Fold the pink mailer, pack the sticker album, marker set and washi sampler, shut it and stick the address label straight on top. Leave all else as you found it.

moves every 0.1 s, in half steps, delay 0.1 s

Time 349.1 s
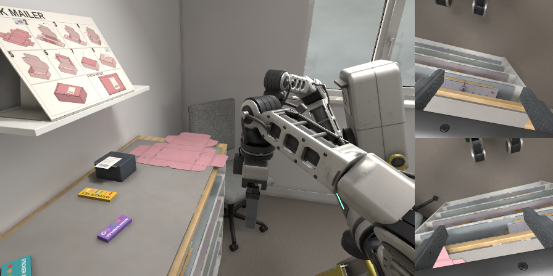C522 R552582437500600500478500403110e601546486 L525586363500600500478500403110e562549303

hold
R500496500 L500496500
R500488500e500488500 L500488500e500488500
R500478500e500476500 L500478500e500476500
R500470500e500466500 L500468500e500466500
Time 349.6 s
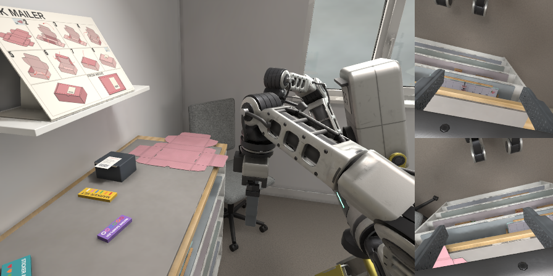C522 R552579437500600500478500403110e601543486 L525583363500600500478500403110e562547303

R500460500e500462500 L500460500e500462500
R500450500e500458498 L500450500e500458502
R500450500e499458496 L500450500e500458502
R500456500e500460498 L500456500e500460502
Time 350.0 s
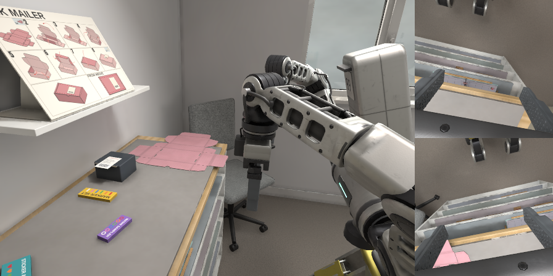C522 R552569437500600500478500403110e601534486 L525573363500600500478500402110e562538304

R500464500e500462500 L500464500e500462500
R500464500e500462500 L500464500e500462500
R500462500e500462502 L500464500e500462498
R500460500e500460500 L500460500e500460500
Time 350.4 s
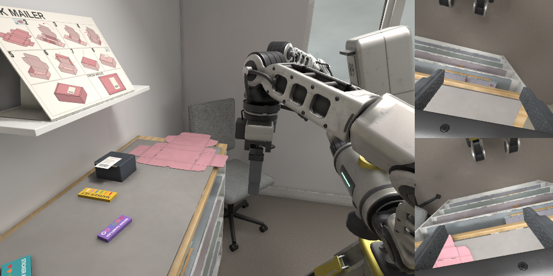C522 R552560437500600500478500403110e601525486 L525565363500600500478500403110e562529304

R500462500e500460502 L500462500e500460500
R500462500e500460500 L500462500e500460500
R500460500e500460500 L500460500e500460500
R500458500e500460500 L500458500e500460500
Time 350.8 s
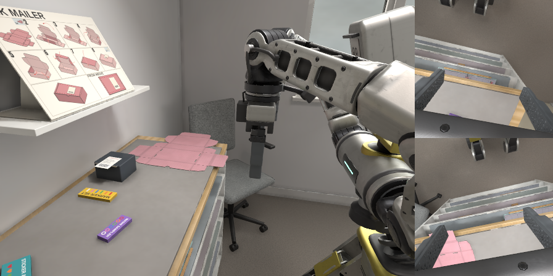C522 R552552437500600500478500403110e601516486 L525556363500600500478500402110e562520304

R500460500e500460500 L500460500e500460500
R500462500e500460500 L500462500e500460500
R500462500e500460500 L500462500e500460500
R500462500e500460500 L500460500e500460500
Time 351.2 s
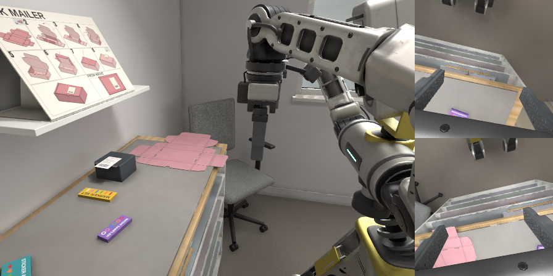C522 R552543437500600500478500403110e601507486 L525547363500600500478500403110e562511304

R500462500e500460500 L500462500e500460500
R500460500e500460500 L500462500e500460500
R500464500e500462502 L500464500e500462498
R500472500e501464504 L500472500e499464496
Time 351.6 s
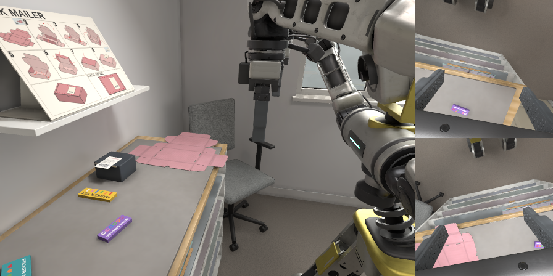C522 R552534437500600500478500403110e601498486 L525538363500600500478500403110e562502304

R500484500e501476504 L500484500e499476496
hold
hold
hold
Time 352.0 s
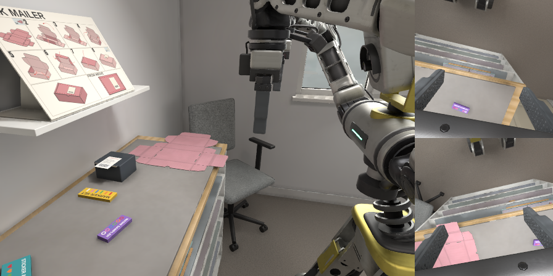C522 R552532437500600500478500403110e601495487 L525536363500600500478500402110e562499303

R500498500
hold
B500500499
B500500494
B500500485
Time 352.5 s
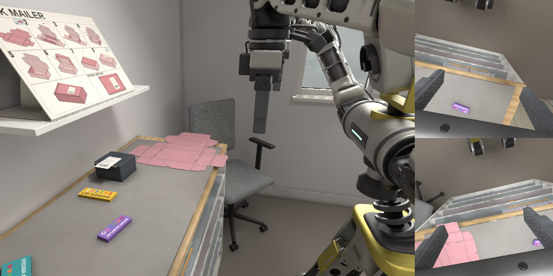C522 R552532437500600500477500403110e602495487 L525536364500600500477500403110e561499304

B500500476
B500500467
B500500458
R500500502 L500500502 B500500450
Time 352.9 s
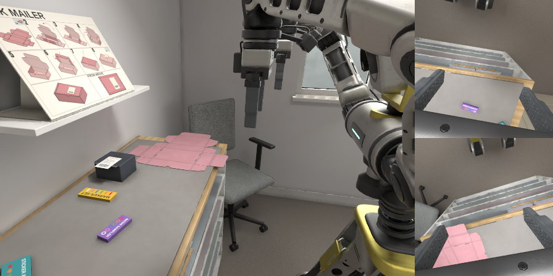C522 R557532444500600500467500405110e611495488 L523536373500600500468500405110e553499310

B500500444
B500500438
B500500432
R502498500 B500500427
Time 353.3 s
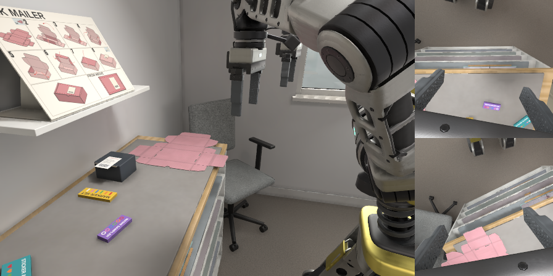C522 R569532456500600500450500413110e630496489 L522536393500600500450500413110e539499325

B500500424
B500500422
R500500500 B500500422
B500500422
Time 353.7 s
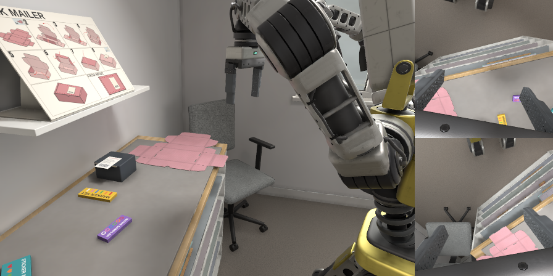C522 R586532467500600500431500428110e654496484 L525536417500600500431500428110e526499347

B500500422
L500500502 B500500424
B500500428
B500500432
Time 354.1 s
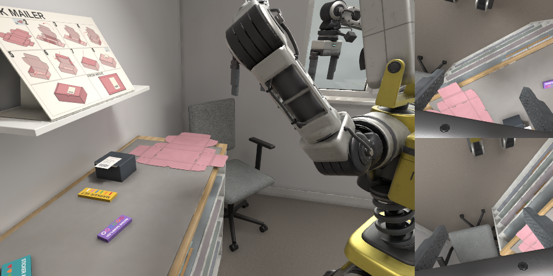C522 R605532473500600500416500446110e675496474 L535536439500600500416500446110e519499371

B500500437
L500500498 B500500443
B500500451
B500500459
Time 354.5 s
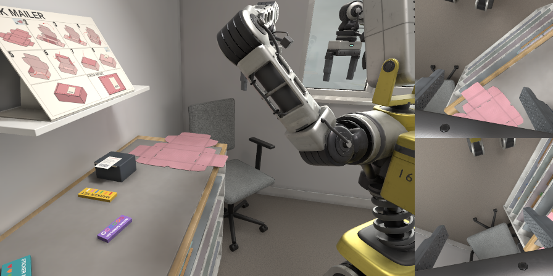C522 R621532475500600500408500462110e689496463 L545536454500600500408500462110e517499390

L498500498 B500500467
R498500500 B500500475
B500500484
B500500493
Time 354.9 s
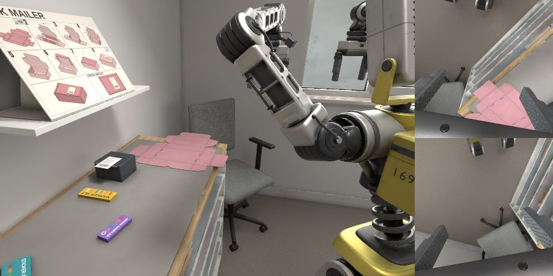C522 R627532475500600500405500470110e695496458 L550536460500600500405500469110e518499398

B504500499
B512500501
L498500502 B522500500
B531500499
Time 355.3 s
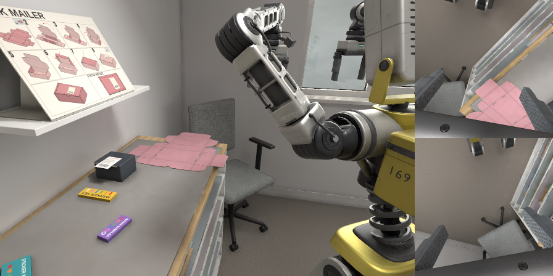C522 R626532479500600500405500470110e694495462 L549536464500600500405500470110e516499403

B539500499
B547500500
B553500500
B558500499
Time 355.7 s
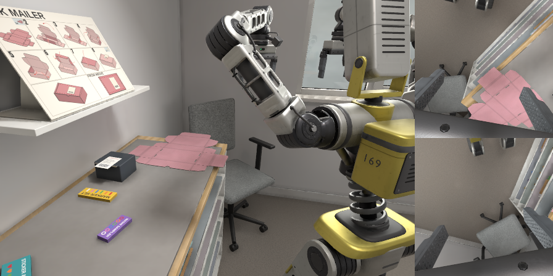C522 R620532498500600500405500470110e688495481 L543536484500600500405500470110e510499422

B562500499
B565500499
B567500499
B568500499
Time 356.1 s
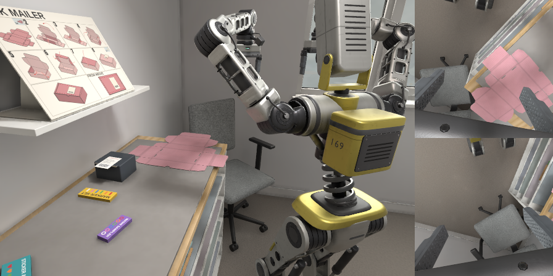C522 R612532526500600500405500470110e679495509 L534536512500600500405500470110e501499450

B567500500
B564500500
R500500498 B561500499
B556500499
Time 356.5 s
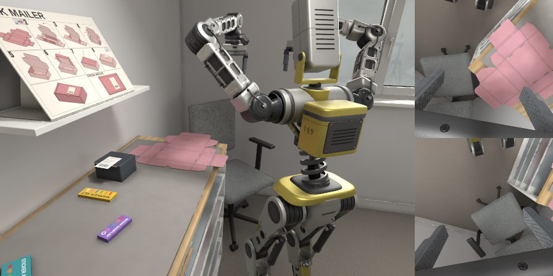C522 R603532554500600500405500470110e671495536 L526536539500600500405500470110e493499478

B551500499
B544500500
B536500500
B528500500
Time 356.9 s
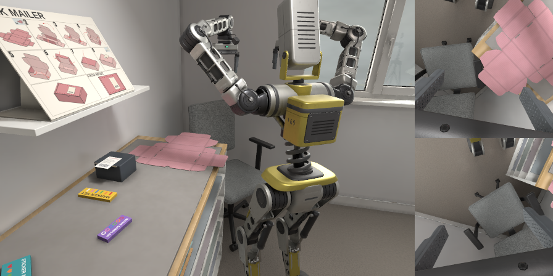C522 R597532573500600500404500470110e665495555 L520536559500600500405500470110e487499497

B519500500
B510500500
B502500502
B499500508
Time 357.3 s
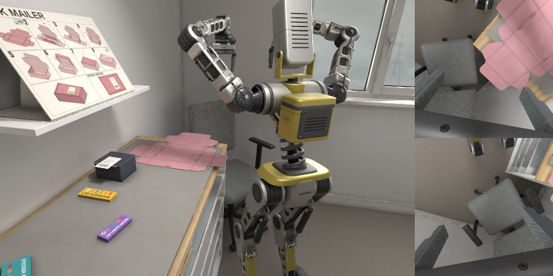C522 R595532578500600500405500470110e663495561 L518536564500600500405500470110e485499502

B499500517
B500500527
B501500536
R498500500 L498500498 B501500544
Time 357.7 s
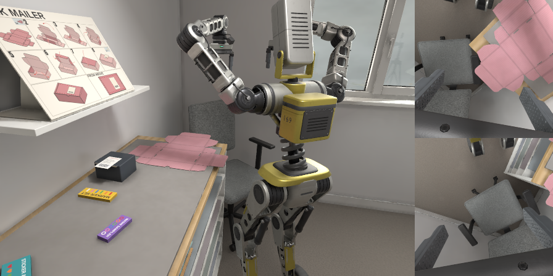C522 R589532578500600500407500463110e658495566 L513536558500600500407500463110e485499494

B501500552
B500500558
B500500564
R500500498 B500500569
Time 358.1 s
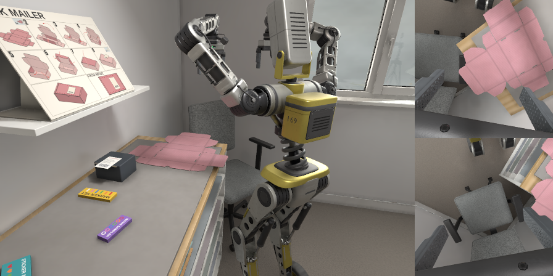C522 R573532577500600500415500447110e643495577 L502536543500600500415500447110e486499475

L500500498 B500500574
B500500577
B500500578
B500500579
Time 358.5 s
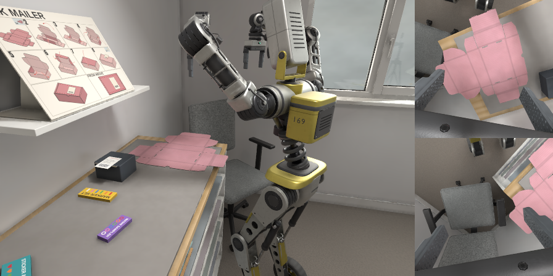C522 R554532570500600500430500429110e622495587 L493536521500600500430500429110e493499451

B500500579
B500500577
B500500575
B500500572
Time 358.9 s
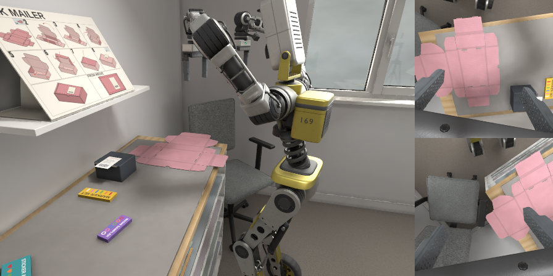C522 R537532559500600500449500414110e599495592 L489536497500600500449500414110e506499429

B500500567
B500500561
B500500555
L500500502 B500500548
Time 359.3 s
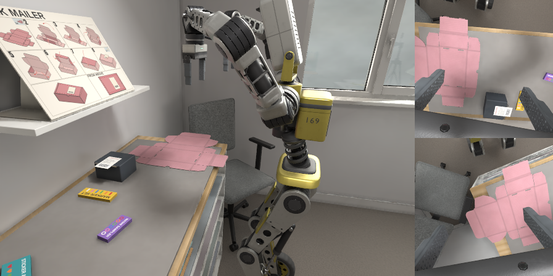C522 R525532548500600500467500406110e579495592 L490536477500600500467500406110e520499414

B500500540
B500500532
B500500523
R500500502 B500500514
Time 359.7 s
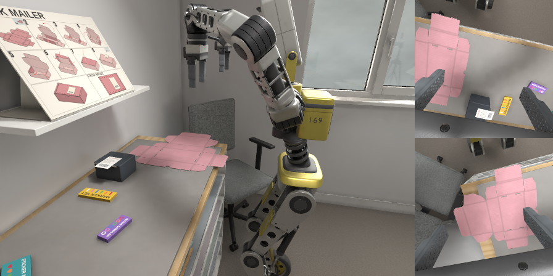C522 R519532541500600500477500403110e569495590 L492536467500600500477500403110e528499407

L498500502
hold
hold
hold
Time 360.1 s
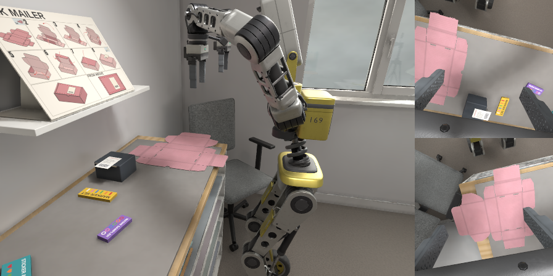C522 R519532540500600500477500403110e568495590 L492536467500600500478500403110e529499407

R496504503500508500460
R480530513496544501460
R463560526492582501460
R456572533490598499500e490526528
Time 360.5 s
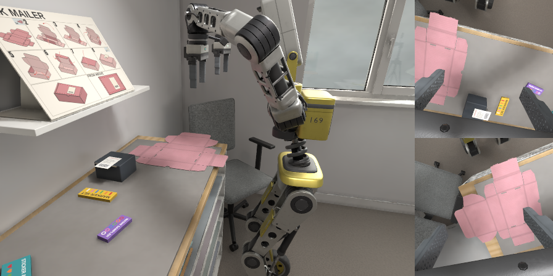C522 R515539543499600497447497415110e568497592 L492536466500600500478500403110e529499407

R454572533490600498500e481534533
R454572533489602496500e482532527
R454572533491602493460e481532525
R454570533491602491460e481530521
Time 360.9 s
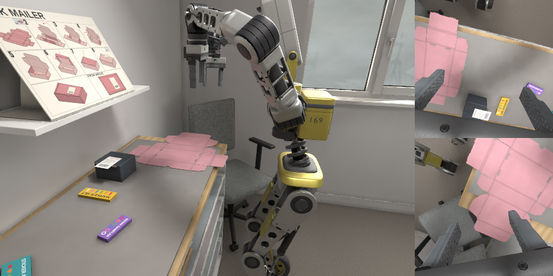C522 R505555551498600490403496477063e564504598 L492536466500600500478500403110e529499407

R454570533489602492460e481532521
R456572531488600490468e479538523
R456572531488600488500e475542522
R454572533488602486500e475546520
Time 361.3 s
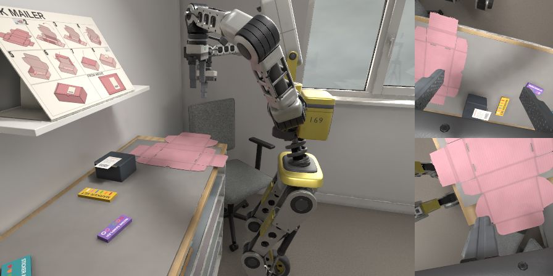C522 R495571558497599483415506552000e559512603 L492536467500600500478500403110e529499407

R454570533488600486500e475550520
R454570533487600484500e474548514
R454570531487600482500e473546510
R454572531487600478500e471550508
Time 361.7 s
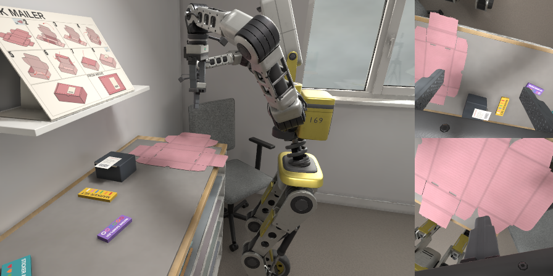C522 R484587565495597477477521595000e553523606 L492536467500600500478500403110e529499407

R454570531487598478500e470548504
R456572533486598476500
R456572531484598474500e469550496
R456572529484596472500
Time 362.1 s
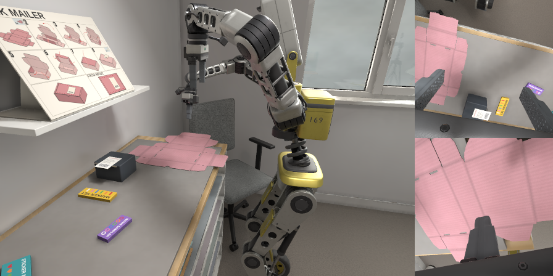C522 R474603572494595470552529581000e546534606 L492536466500600500478500403110e529499407

R457574527486596472500
R466578513485596470500
R475582498483596468500e474554488
R486572488483594466500
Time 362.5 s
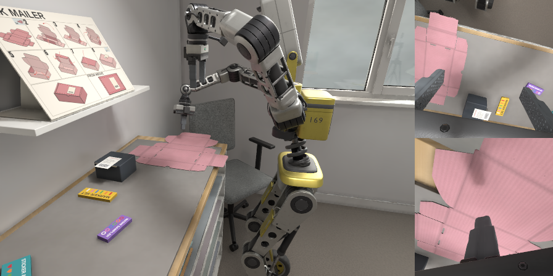C522 R467621575492593464597516520000e539545603 L492536466500600500478500403110e529499407

R494556485485588466500
R499540490491554479500
R499530496497518494500
R500522502
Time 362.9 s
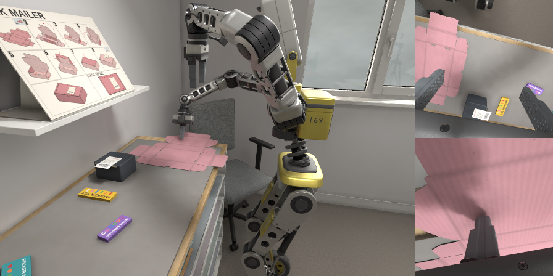C522 R466631573491591460597500477000e536551601 L492536466500600500478500403110e529499407

R500514502
hold
hold
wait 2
L494504503500498502500
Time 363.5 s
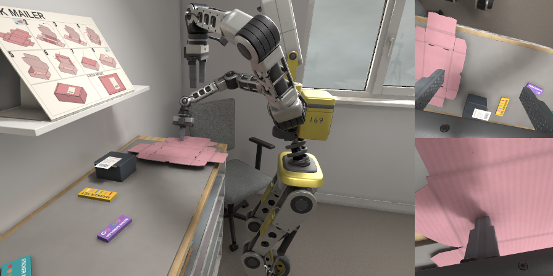C522 R466632573491591460597500477000e536551601 L493536466500600500478500403110e529499407

L489508508501494504500
L484514515501490508500
L479520519501488510500
L471524522504484514500e489504506
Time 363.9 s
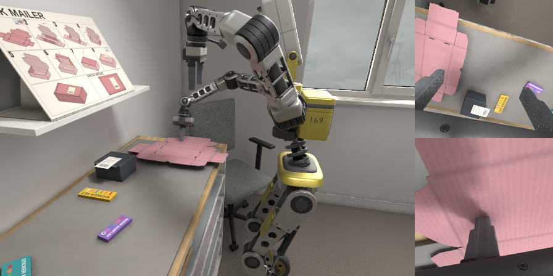C522 R466632573491591460597500477000e536551601 L489539469494600501484500401110e528499408

L466528529507480517500e487506506
L463532534509478519500e487504508
L459534540511478521500e485504510
L458536547515478522500e484506513
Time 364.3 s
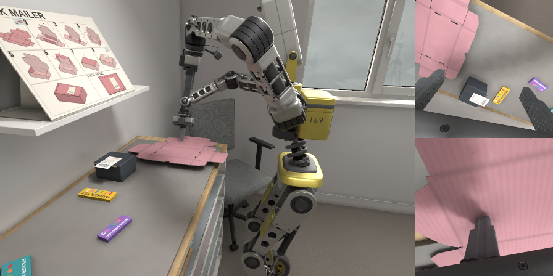C522 R466632573491591460597500477000e536551601 L481546476480598505500505400110e525500410

L460538554520478523500e484506513
L461538562524480525500e482506515
L464538570528484524500e480508515
L471536579533488521500e478508517
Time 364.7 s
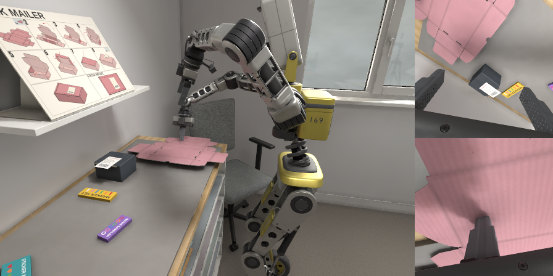C522 R466632573491591460597500477000e536551601 L473555490461591517513524404110e521501414

L479532588539494520500e479508521
L488526599541500518500e477508526
L500516609543510518500e478508531
L511506616541522518500e479506537
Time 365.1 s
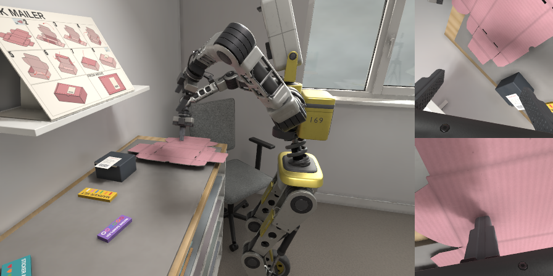C522 R466632573491591460597500477000e536551601 L470560512449575543508553416110e516503420

L523500614537530517500e482502541
L532494610529538518500e485500547
L541494603521546521500e489500548
L549496596514550524500e491498552
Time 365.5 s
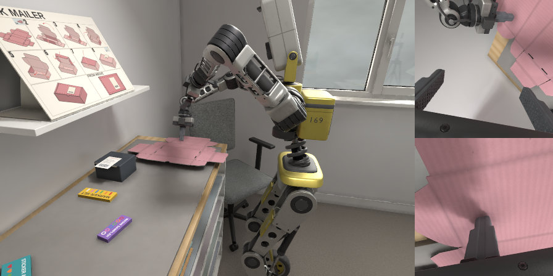C522 R466632573491591460597500477000e536551601 L477560536457556571478570432110e512503431

L558502589508552525500e494498553
L566510579502554524500e496500555
L572524566493556523500e498502555
L575538554489558522500e498504555
